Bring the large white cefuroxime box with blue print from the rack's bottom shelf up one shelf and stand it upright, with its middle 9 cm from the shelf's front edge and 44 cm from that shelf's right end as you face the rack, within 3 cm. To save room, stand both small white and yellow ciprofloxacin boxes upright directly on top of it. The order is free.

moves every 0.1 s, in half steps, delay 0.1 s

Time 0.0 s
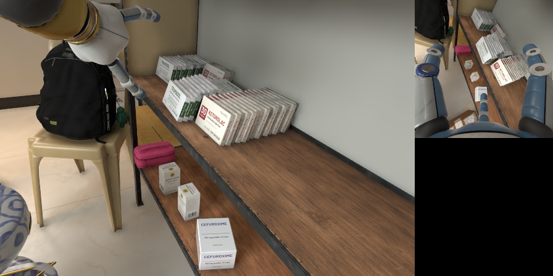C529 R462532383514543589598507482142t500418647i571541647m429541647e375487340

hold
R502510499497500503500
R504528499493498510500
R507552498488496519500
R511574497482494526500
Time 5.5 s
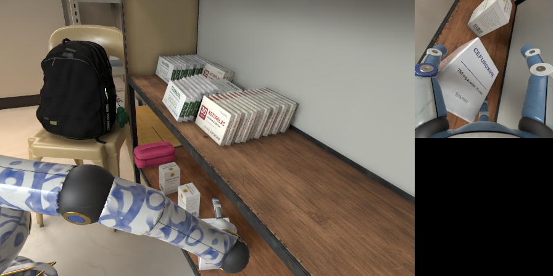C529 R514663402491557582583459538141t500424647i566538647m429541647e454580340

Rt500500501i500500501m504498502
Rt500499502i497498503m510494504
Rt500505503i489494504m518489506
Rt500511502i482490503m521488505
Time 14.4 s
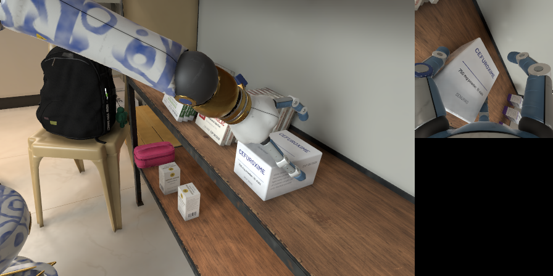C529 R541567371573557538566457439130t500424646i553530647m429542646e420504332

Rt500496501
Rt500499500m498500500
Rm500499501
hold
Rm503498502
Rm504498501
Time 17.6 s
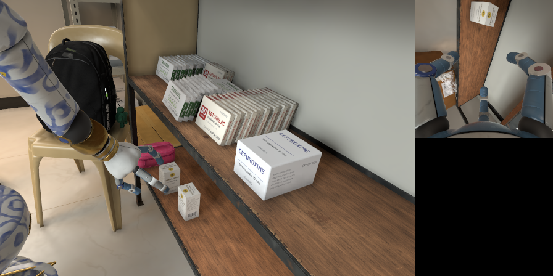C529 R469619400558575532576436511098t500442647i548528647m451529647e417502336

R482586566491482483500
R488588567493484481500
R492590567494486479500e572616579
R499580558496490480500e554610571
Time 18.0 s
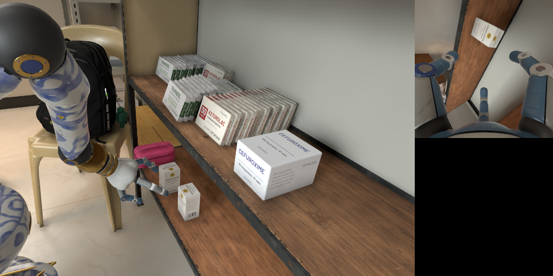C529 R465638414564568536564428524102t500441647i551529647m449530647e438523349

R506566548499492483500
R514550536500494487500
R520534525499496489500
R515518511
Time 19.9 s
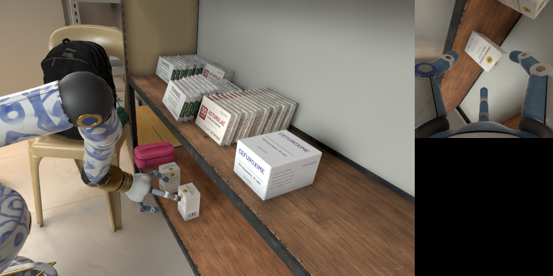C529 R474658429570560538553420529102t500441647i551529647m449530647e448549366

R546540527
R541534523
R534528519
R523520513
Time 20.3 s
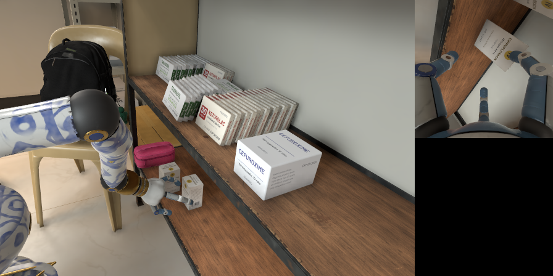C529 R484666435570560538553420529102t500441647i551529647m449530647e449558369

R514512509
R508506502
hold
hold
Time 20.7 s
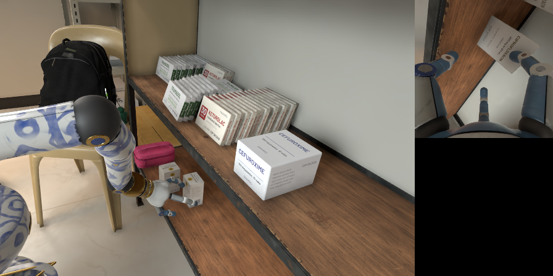C529 R487668436570560539553420529102t500441647i551529647m449530647e449561370

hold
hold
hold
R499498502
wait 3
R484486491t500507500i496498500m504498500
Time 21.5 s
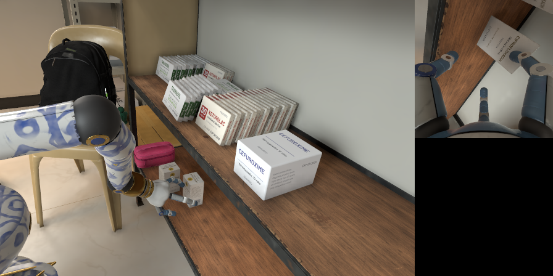C529 R487668437570560539553420529102t500441647i551529647m449530647e449561370

R465470483
R442454484m504498500e497462489
R422448495t500501500i496498500m504498500e491458501
R415454524501498498500
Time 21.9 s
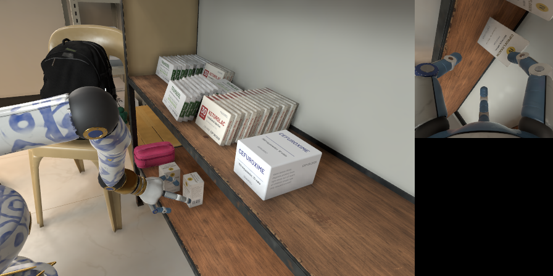C529 R479663434570560539553420529093t500447647i548528647m452528647e448556368

R416466556
R419476572500498500500i497498500m503498500
R423480575t500505499i491494499m509494499e471504562
R433486567500498500500t500499500i499499500m501499500e473508553
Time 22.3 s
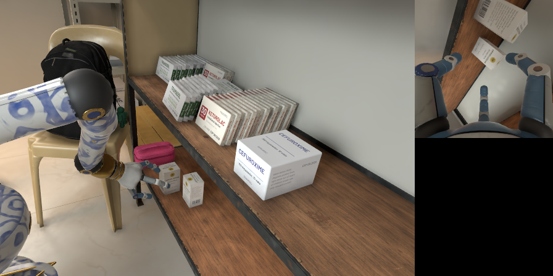C529 R462655443569560540552420530089t500447647i545526647m455526647e443551378

R447488557t500500499i502501500m498501500e476508545
R462490541t500498500
R475494528i503502500
R487496515
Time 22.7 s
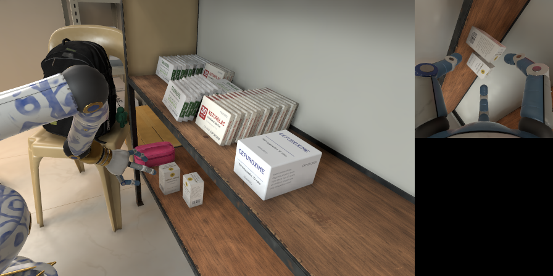C529 R450652455569560541552420530086t500448646i544525647m456525647e438552387

R494498505500498500500
hold
hold
R513510506
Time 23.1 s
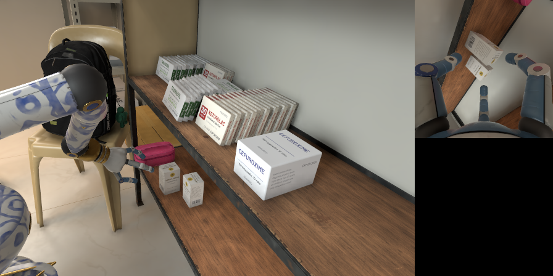C529 R448652457569560541551420531088t500447647i545526647m456526647e437552389

R526522516
R537534524
R544540526
R548540527e505542504
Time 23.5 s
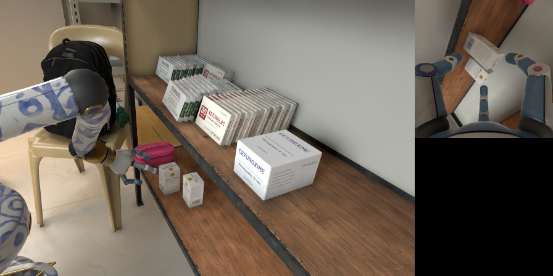C529 R453656460569560541551420531088t500447647i545526647m456526647e437556390

R548540527e506544502
R540534525
R530526520
R521520513
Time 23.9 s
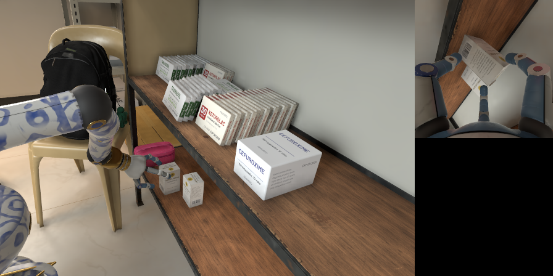C529 R463664466569560541551420531088t500447647i545526647m456526647e438565391

R517514507
R509506505
hold
R500498500
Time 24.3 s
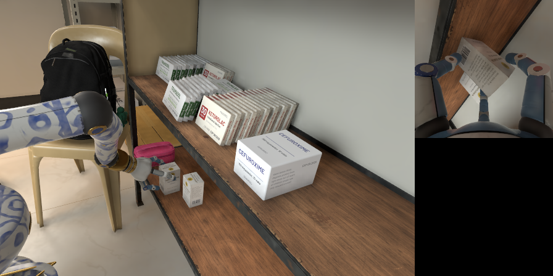C529 R466668468569560541551420531088t500447647i545526647m456526647e437568392

hold
Rt500503500i498499500m502499500
Rt500505500i496498500m504497500
Rt500505500
Rt500505500i496498500m504498500
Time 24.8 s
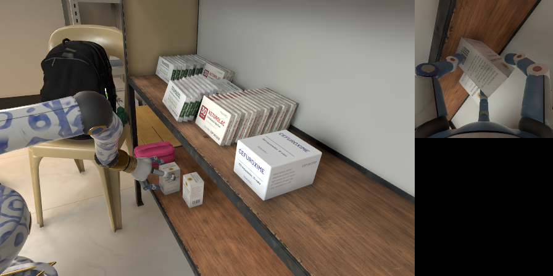C529 R466668468569560541551420531084t500450647i544525647m457525647e437568392

Rt500505500i496497500m504498500
Rt500505500i496497500m504498500
Rt500505500i496497500m504498500
Rt500505500i496498500m504498500
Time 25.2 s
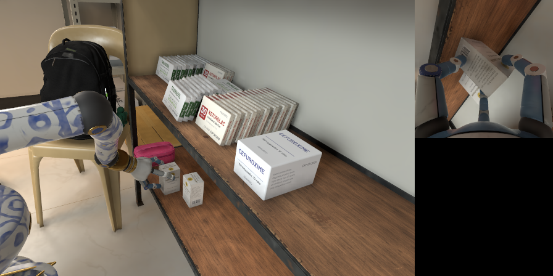C529 R466668468569560541551420531072t500457647i538522647m462522647e437568392

Rt500505500i495498500m504498500
Rt500505500i495498500m504497500
Rt500505500i499500500m504497500
Rt500505500i501500500m504497500
Rt500502499i496498499m503499499
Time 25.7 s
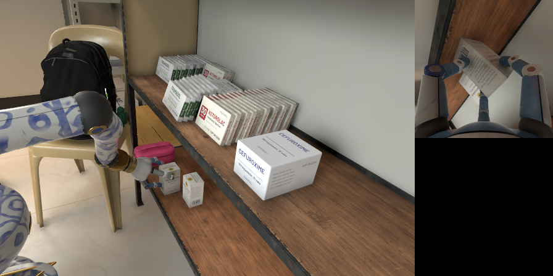C529 R466668468569560541551420531061t500463647i535520647m466519647e437568392

Rt500504499i490495498m507497498
Rt500507498i485492496m511495497
Rm512495497
hold
Rm512496497
hold
Ri487495497
Rm513497497
R500498500500500500500
R500486500
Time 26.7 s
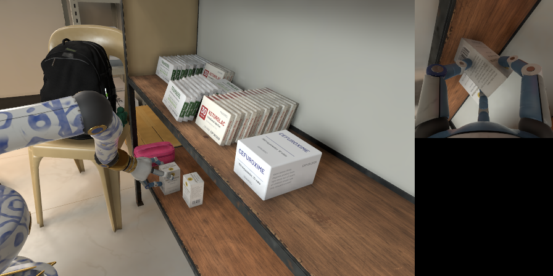C529 R466668468569560541552420531056t500467646i534519646m468518646e437568392

R499472496i486495497
R496454486500498500500t500502499i485497496
R491438474500494500500i486498497m514498497
R486428458500482500500t500501500i486499497e518424447
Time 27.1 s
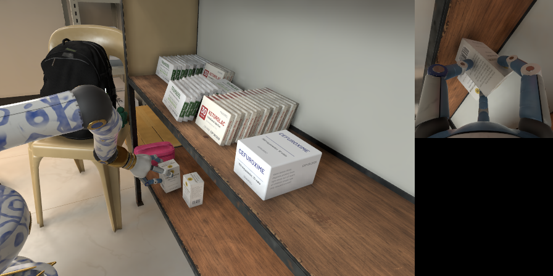C529 R466662467568560541552420531053t500470645i533517646m468517646e438562390

R482424442500470500500m513499497e525414420
R479420431500464500500t500500501e519408403
R478420428500462500500i486499497e508406398
R481420425498462499500e498408391
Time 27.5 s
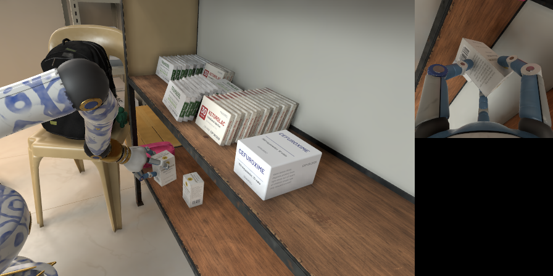C529 R462646456559560554545420540054t500470645i533517646m468517646e442544375

R484418424498462501500i486500497m514500497
R487418425499464502500
R490418424499466502500t500499500
R494418425500470500500
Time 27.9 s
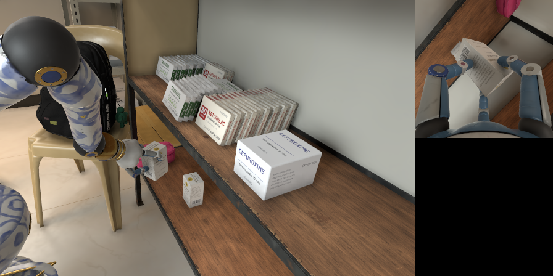C529 R458631442545561565535421551054t500470646i533518646m468517646e440525351

R498416424498474499500
R502416425498476501500
R506416426498480501500
R512414426500484500500
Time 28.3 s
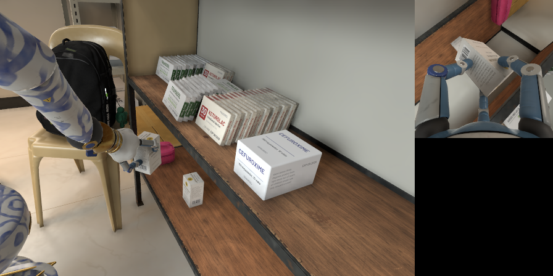C529 R457611424529563572523422558055t500469646i533518646m468518647e427512326

R516414427500486500500
R522412429
R525412432500496500500
R531412434500500500500e439506439
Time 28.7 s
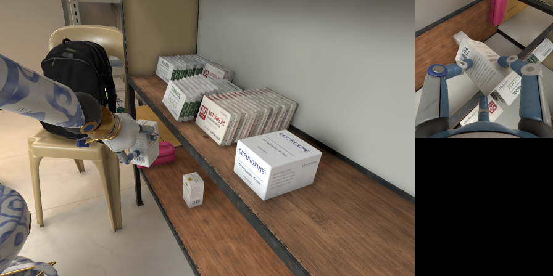C529 R459593409522564574518423561055t500468646i533518646m468518647e413511301

R536412436500504500500
R539414441500508500500
R543416440499514502500
R549416442499518502500
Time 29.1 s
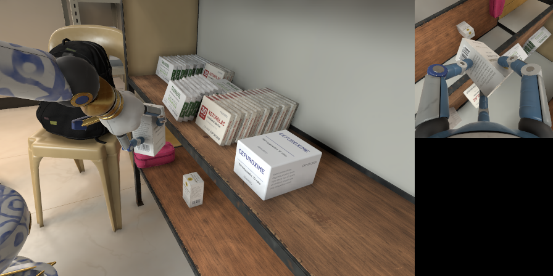C529 R467575395524565572520424562055t500468646i533518646m468518647e400510292

R555418444500520500500
R563422446500524500500
R566426449500528500500
R571434453500532500500
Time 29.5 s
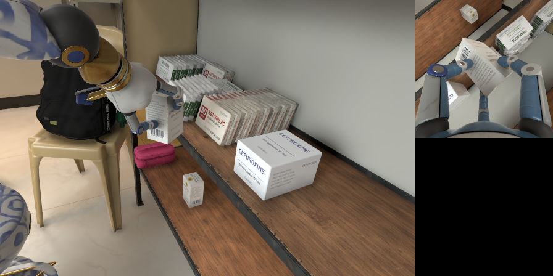C529 R478558383534566567530425559055t500468646i533518646m468518647e393506292

R577442453500534500500
R587452456500536500500
R591462461500538500500
R594478466498540499500
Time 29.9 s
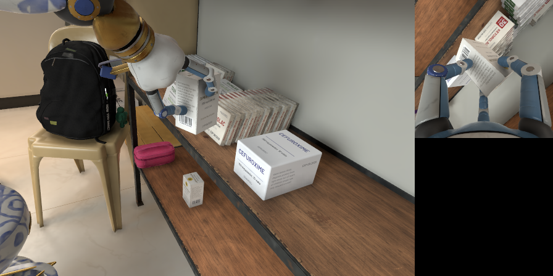C529 R495546373548567557544425550055t500468646i533518646m468518647e392501301

R596490473498540499500
R596500481499540498500t500504498i489495497m511495497
R598508488501536498500
R590510498501522498500
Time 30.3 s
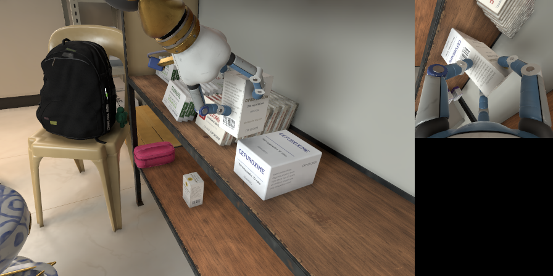C529 R516544366562568541557426537054t500469646i533518646m467517647e401498314

R582514506t500501500i488497497m512497497
R565514514499504498500m512498497
R552516516i487498497
R535512515m513499497
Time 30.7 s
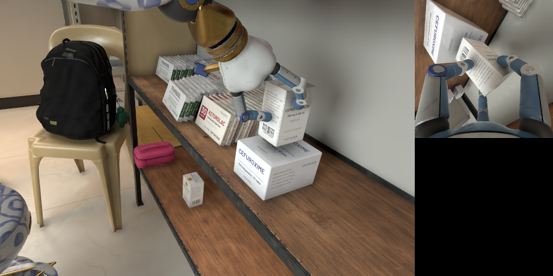C529 R534547367565568534560426531052t500470645i533516646m467515646e416504320

R522512511
R510506507
Ri487499497m513499497
hold
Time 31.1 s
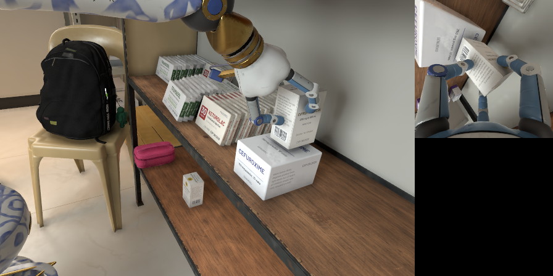C529 R539549370566567534560426531052t500471645i533516646m467516646e421507322

hold
R500502500501500498500
R500504500i486499497
R498504499501502496500m514500497
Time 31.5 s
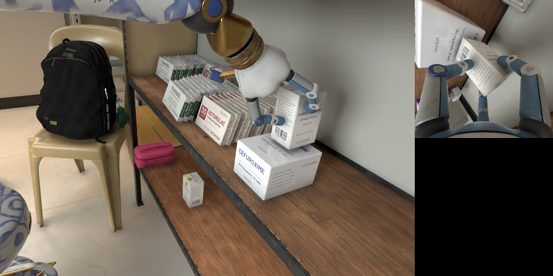C529 R539549370566567534559425531052t500471645i533516646m467516646e421507322

R498506501501502496500m513500497
R499506502501500496500t500499500i487499497
R500508500501500498500
R500508500
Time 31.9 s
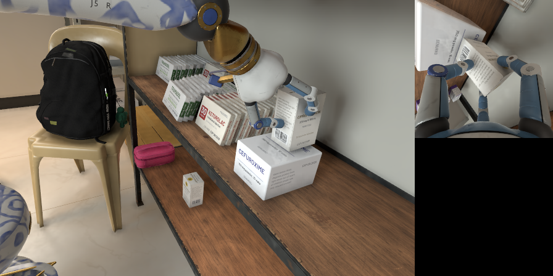C529 R539551370568565534558424530053t500470645i533517646m467516646e420506322

R500510500t500502499i489495497m511496497
R500498500
R498494499t500502500
Rm512496497
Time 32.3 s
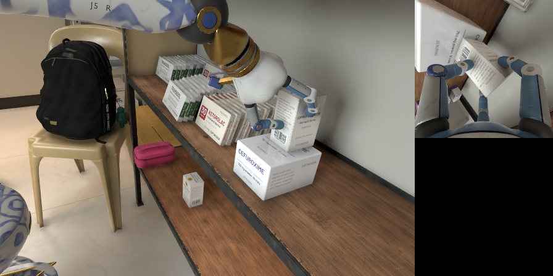C529 R539551370568565534558424530053t500471644i533517646m467516646e420506322

Ri488497497m512498497
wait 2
Ri493498499m507499499
Rt500501500i499500500m501500500
Rt500499500i501500500m499500500
Rt500498500i501501500m499501500
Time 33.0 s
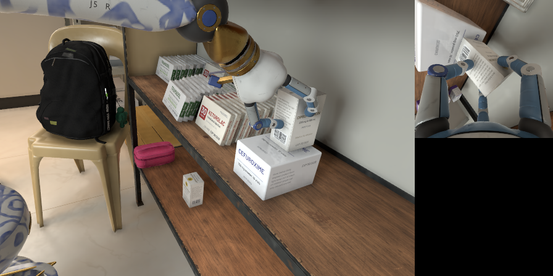C529 R539551370568565534558424530053t500471645i533517646m467516646e420506322

Rt500497500i501501500m499501500
R500500500t500496500i502501500m498501500
Rt500490501i506504500m494505500
Rt500484501i510507500m490508500
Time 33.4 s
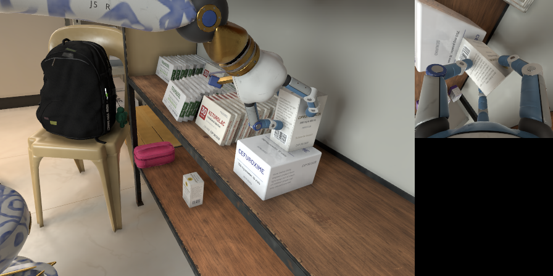C529 R539551370568565534558424530058t500468645i535518646m464517647e420506322

Rt500484501i510508500m491508500
Rt500489501i506505500m495505500
hold
Rt500497500
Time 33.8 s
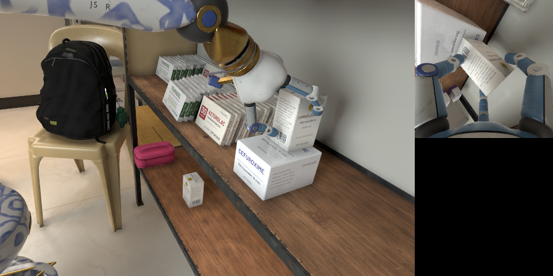C529 R539551370568565534558424530085t500451646i545525647m455525647e420506322

hold
Rt500499500
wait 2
R485494493t500496500i504503500m496503500
R465486483t500493500i506504500m494504500
R442482476m494504500
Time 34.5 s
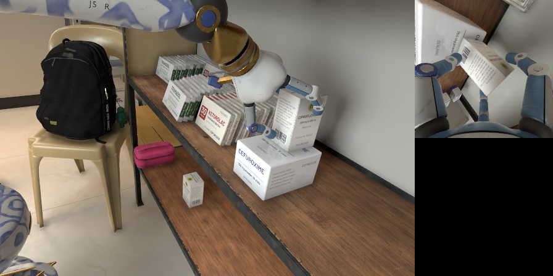C529 R538551369568565534558424530089t500447647i546526647m455526647e419505321

R426488475
R411508483500492500500
R406534494500486500500
R408556505499484502500
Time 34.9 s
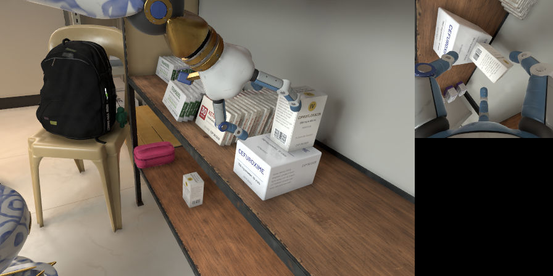C529 R523549365568564535556423531101t500441647i551529647m449529647e404498317

R413568517499482502500
R420574523502482501500
R422576528502484501500
R427578534502484501500
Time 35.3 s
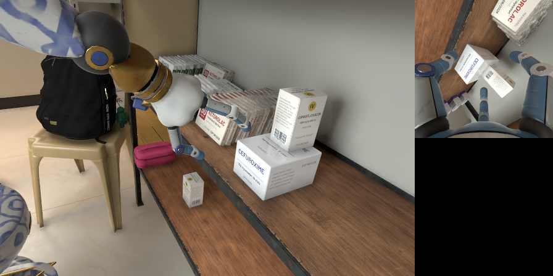C529 R504562367564564543552423537102t500441647i551529647m449529647e393496310

R432580538500486500500
R437582541502488501500
R442582547502490501500
R448582553500492500500
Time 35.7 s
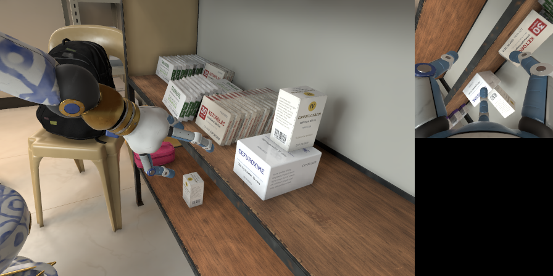C529 R489580376560563549548422541102t500441647i551529647m449529647e393498307

R453582559500494500500
R460582563
R466580565
R470578570502502501500
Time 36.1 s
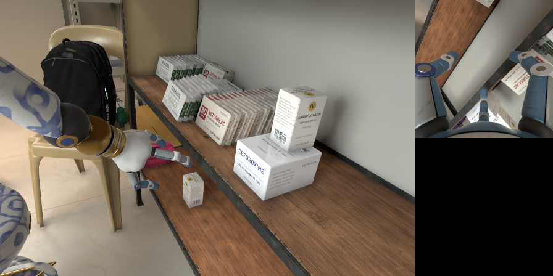C529 R479598388558562553546422542102t500441647i551529647m449529647e405499315

R473578573502504501500
R477578575500506500500
R480578578500508500500
R482576580500510500500
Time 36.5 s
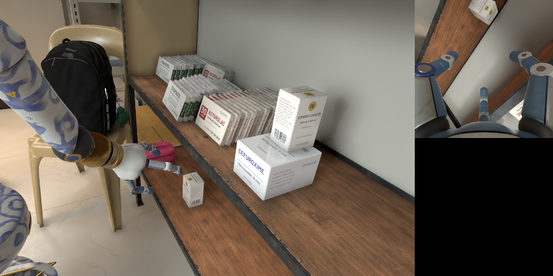C529 R474612401559561552546421540102t500441647i551529647m449529647e423507330

R483574583500510500500e572578591
R484574585500512500500e563586595
R487574584500514500500e547586598
R489574584500516500500e535590598
